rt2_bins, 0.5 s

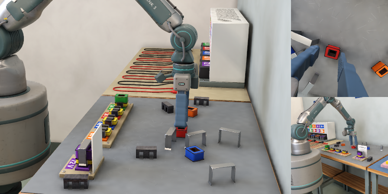R 568 -269 46, 1 -1 -100, 42 91 -1, 56. Camera 152 -1392 481, 25 92 -29, 97 -26 0

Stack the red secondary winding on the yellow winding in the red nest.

0 128 128 105 128 128 128 121
